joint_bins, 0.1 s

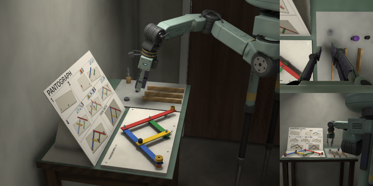R joints 96 106 -85 105 -85 82 60, 626 -363 88, 17 -19 -97, -76 -65 -1, 30. Torso joints 619. Base. Camera 1481 759 706, -55 -72 -42, -79 61 0

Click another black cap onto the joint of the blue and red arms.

135 128 127 125 128 128 128 64 128 128 128 128
